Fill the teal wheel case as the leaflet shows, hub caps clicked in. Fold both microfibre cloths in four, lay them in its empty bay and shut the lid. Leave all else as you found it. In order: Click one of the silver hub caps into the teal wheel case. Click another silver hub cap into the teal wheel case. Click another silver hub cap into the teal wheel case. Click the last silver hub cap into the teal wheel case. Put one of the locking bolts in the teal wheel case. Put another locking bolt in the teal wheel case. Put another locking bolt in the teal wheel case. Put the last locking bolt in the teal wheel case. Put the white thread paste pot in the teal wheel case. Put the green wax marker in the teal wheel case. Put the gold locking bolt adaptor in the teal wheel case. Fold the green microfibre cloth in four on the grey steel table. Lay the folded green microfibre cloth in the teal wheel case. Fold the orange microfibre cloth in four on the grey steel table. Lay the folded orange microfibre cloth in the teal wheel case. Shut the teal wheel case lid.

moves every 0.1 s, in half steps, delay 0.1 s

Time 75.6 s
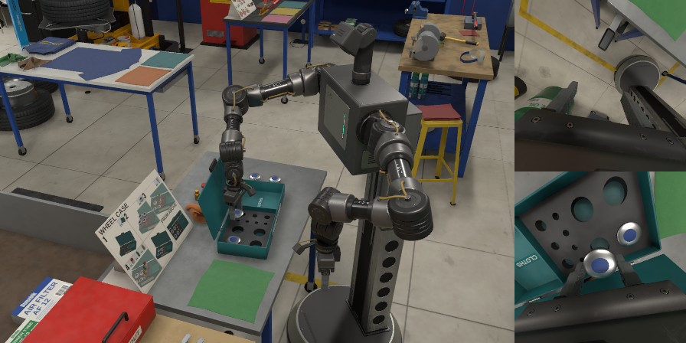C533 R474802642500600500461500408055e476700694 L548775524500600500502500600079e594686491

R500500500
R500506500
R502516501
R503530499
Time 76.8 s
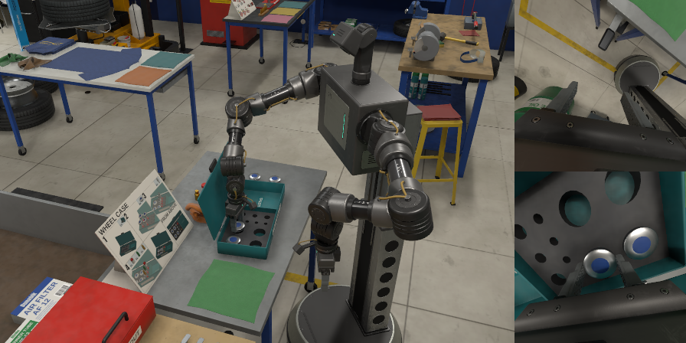C533 R475817642500600500461500408055e479711690 L548775524500600500502500600079e594686491

R500500500
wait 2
R500502500
hold
R500504500
R500506500
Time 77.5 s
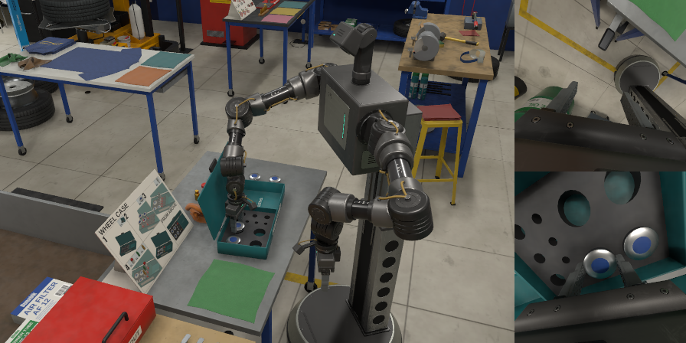C533 R475818641500600500461500408055e479712690 L548775524500600500502500600079e594686491

R501508503
R502506501
R500506500
R500506500
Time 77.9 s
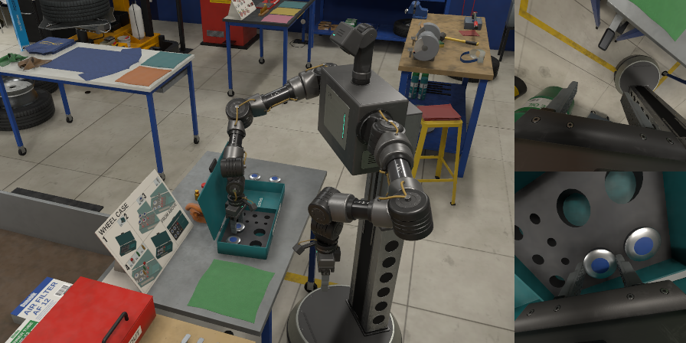C533 R475819642500600500461500408055e479713690 L548775524500600500502500600079e594686491

R499506502
R500506500498498499500
R500506500
R500506500
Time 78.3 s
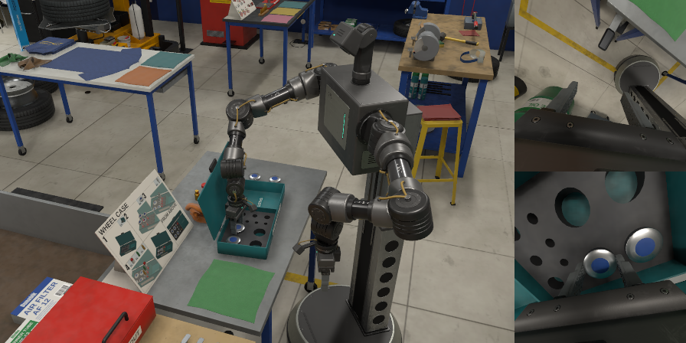C533 R475821642500600500461500408055e480713690 L548775524500600500502500600079e594686491

R500508500
R500510500
R500500500
hold
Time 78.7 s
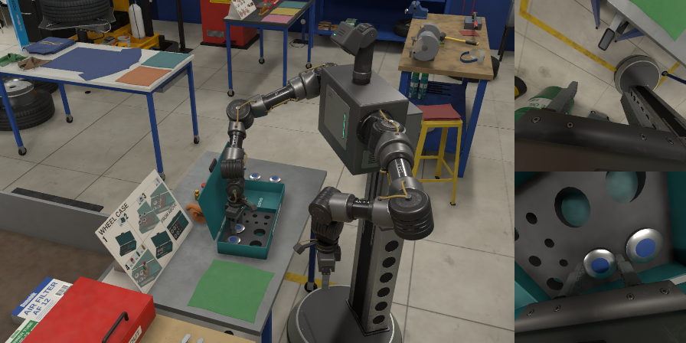C533 R475821642500600499461499408055e480714690 L548774524500600500502500600079e594686491

hold
hold
hold
hold
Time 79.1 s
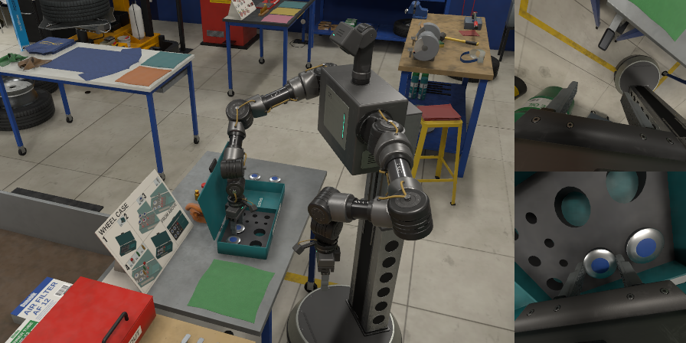C533 R475821642500600499461499408055e480714690 L548775524500600500502500600079e594686491

R500498500501500498511
hold
hold
R500500500
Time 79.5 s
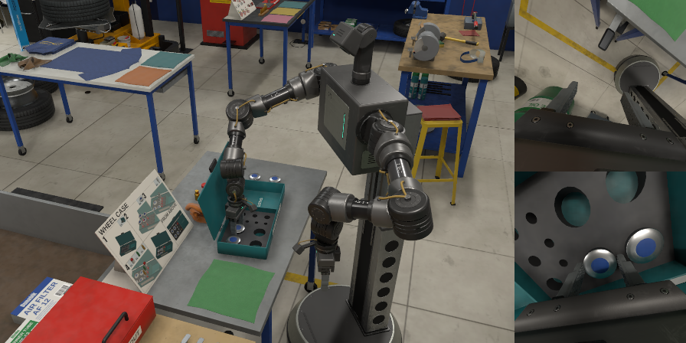C533 R475821642500600499461499408066e480714690 L548775524500600500502500600079e594686491

hold
hold
hold
R502476501
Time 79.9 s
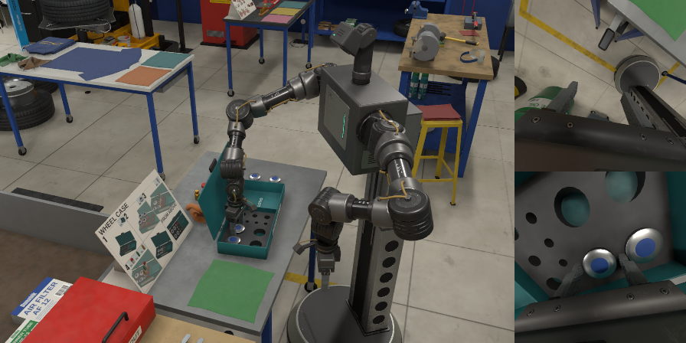C533 R475821642501600499461500408066e480714690 L548775524500600500502500600079e594686491

R502450505502502501500
R508430524502506501500
R518430549502510501503
R525448577500516500500
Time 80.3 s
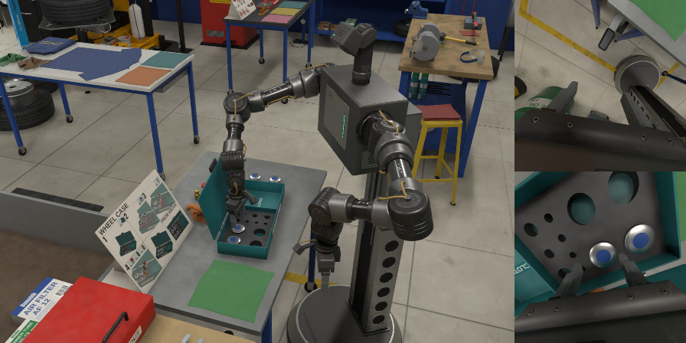C533 R476811645500600500459500409066e477708693 L548775523500600500502500600079e594686491

R531468596500520500500
R532482605500522500500
R529488606501522498500
R525492607501524498500
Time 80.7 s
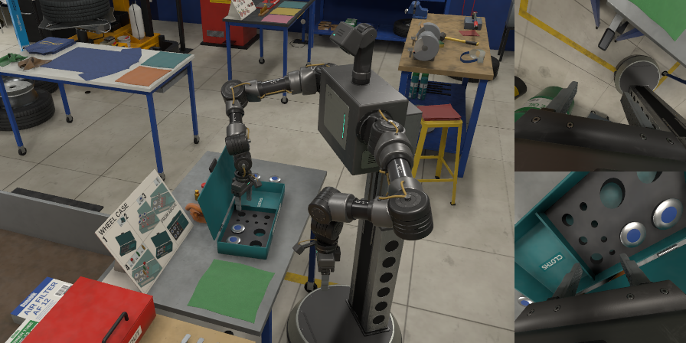C533 R482804664499600500447500416069e474702712 L548775524500600500502500600079e594686491

R523494606501526498500
R521498607500528500500
R518500609500526500500
R518500609501526498500
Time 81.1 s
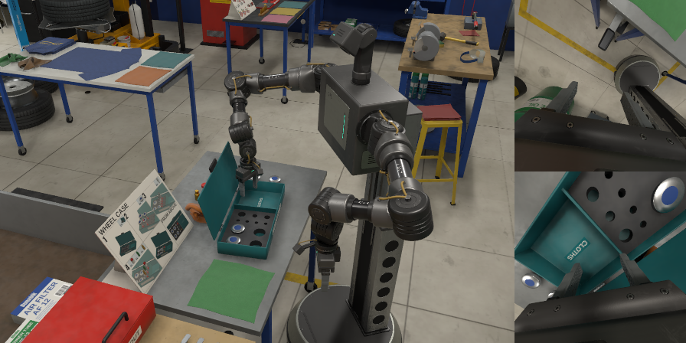C533 R487803686500600500432500427069e477701734 L548775524500600500502500600079e594686491

R517500611501526498503
R516500608502526501500e546488602
R518500609502526501500e553484600
R517500606500526500500
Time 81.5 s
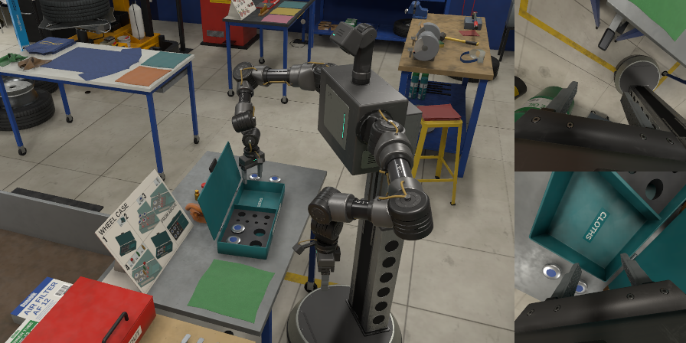C533 R490803709500600500419500441072e485700757 L548775524500600500502500600079e594686491

R514504607500526500500
R512514609500526500500
R507526605500524500500
R499540591500520500500
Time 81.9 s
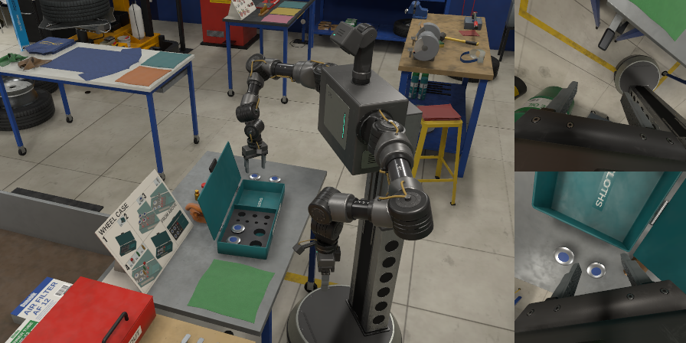C533 R493805731500600500410500457072e500698777 L548775524500600500502500600079e594686491

R494548576500516500500
R490544556500510500500
R492534540502506501500
R495518519
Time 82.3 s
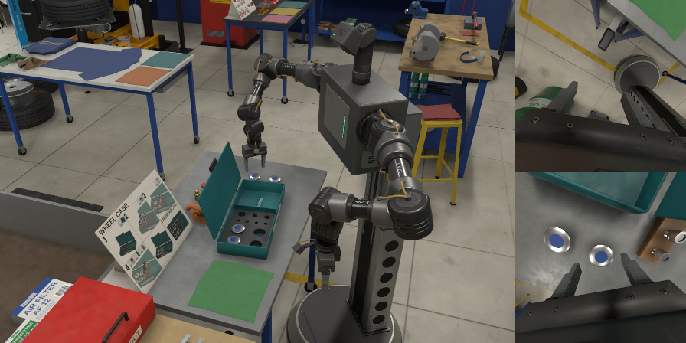C533 R492814746500600500406500466072e509700785 L548775524500600500502500600079e594686491

R500506506500502500500
hold
hold
hold
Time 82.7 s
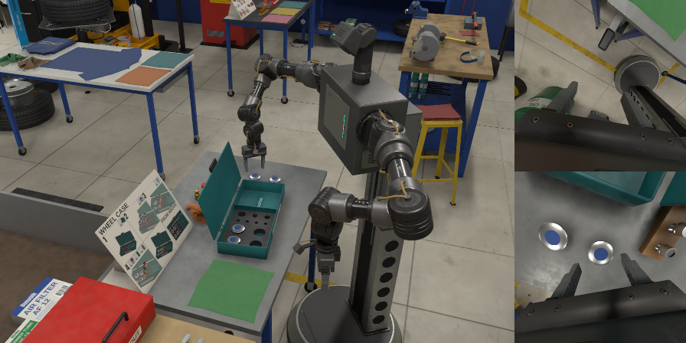C533 R492815747500600500405500468072e510701786 L548775524500600500502500600079e594686491

R499512497
R499526497499500502497e489510490
R500540500
R500546500
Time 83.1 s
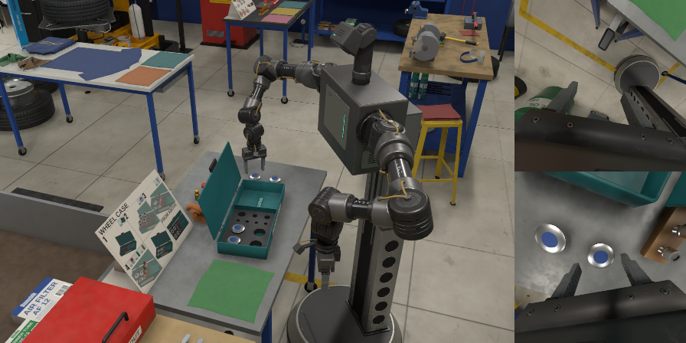C533 R492819747500600500405500468072e509702785 L548775524500600500502500600079e594686491

R501540498
R500528500
R500514500
hold
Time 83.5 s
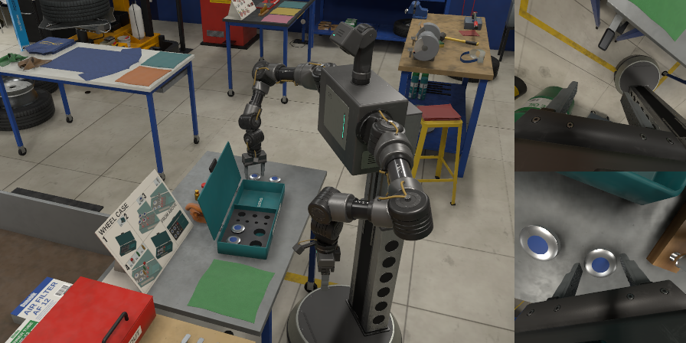C533 R492826747500600500405500468069e507706782 L548775524500600500502500600079e594686491

hold
hold
R499500502500498500460
R499500502500498500460
R500500500500500500460
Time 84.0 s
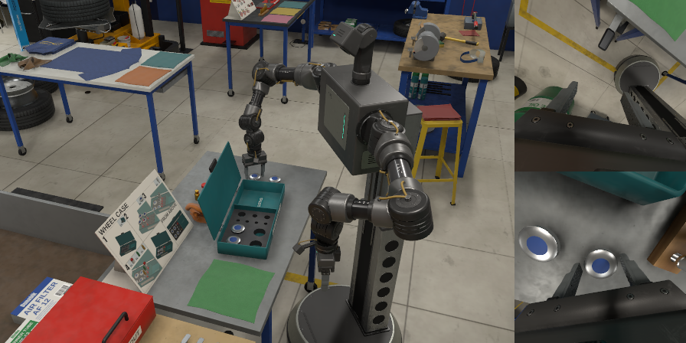C533 R492826747500600500406500467069e507707781 L548775524500600500502500600079e594686491

R500498500500500500460
R500498500500500500490
R500500500500500500490
R502500501500500500490
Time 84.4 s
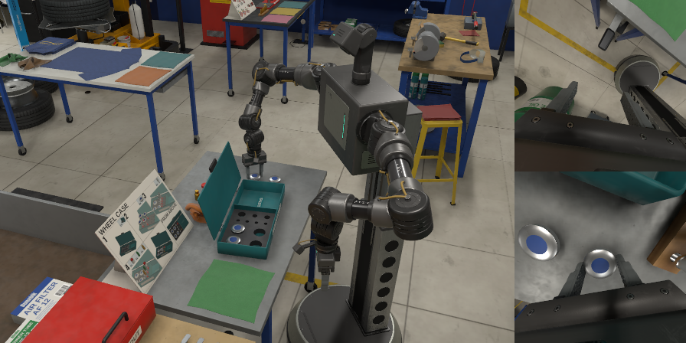C533 R492826747500600500406500467055e507707782 L548775524500600500502500600079e594686491

hold
R500500500
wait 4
R502476501
R502448501
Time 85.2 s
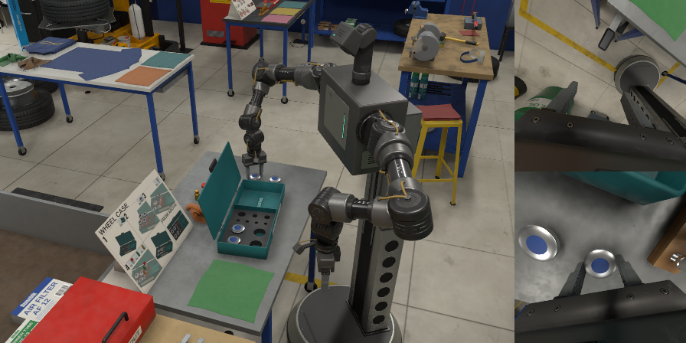C533 R492826747500600500406500467055e507707781 L548775524500600500502500600079e594686491

R500418494500502500500
R505408481501500498500
R507420451501490498500
R509444422501478498500e457480467
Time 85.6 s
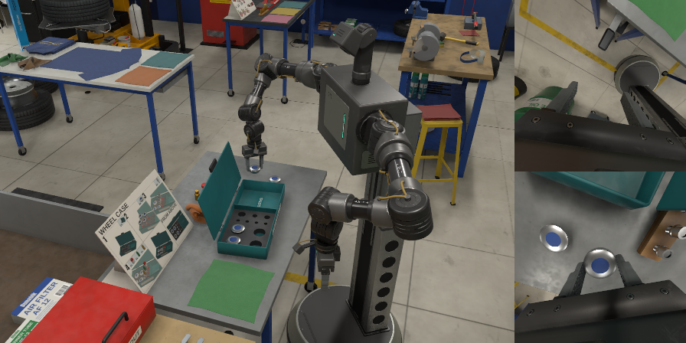C533 R492812745499600500405499467055e510699786 L548775524500600500502500600079e594686491

R511466400501472498500
R510480391500470500500
R511490389500472500500
R512492391500472500500
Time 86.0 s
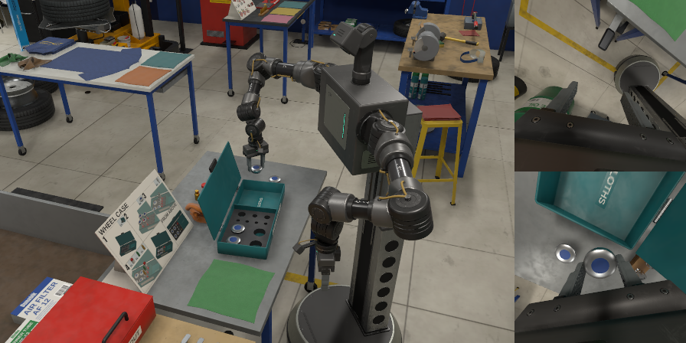C533 R494803727500600500413500451055e499698776 L548775524500600500502500600079e594686491

R512492391500472500500
R508490390498472499500e437508388
R504492389499476497500e442504383
R502496390501480498500e450504380
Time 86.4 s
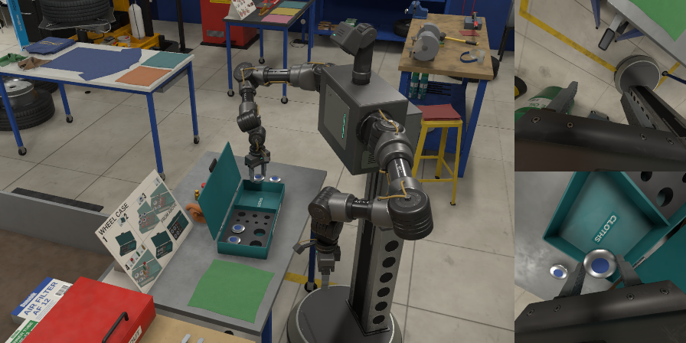C533 R496802704500600500424500435055e485701755 L548775524500600500502500600079e594686491

R502498390500482500500
R499498391499482502500
R497498390500484500500
R497500392500484500500
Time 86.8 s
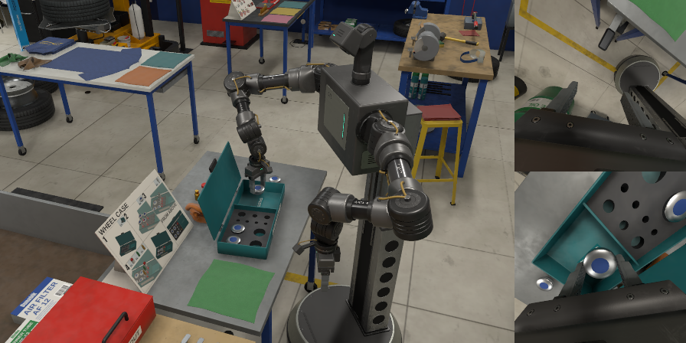C533 R496801681500600500434500425055e476702730 L548775524500600500502500600079e594686491

R495500392498484499500
R495502390498484499500
R494502389499484502500
R493502391499484502500
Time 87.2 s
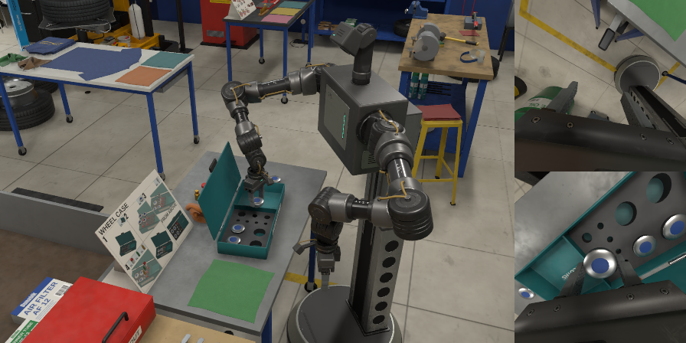C533 R495801658501600500443500418055e474703708 L548775524500600500502500600079e594686491

R493500391499484502500e517496400
R495500392500484500500e524496400
R495500398500486500500e527496408
R496500407498486499500e528498417
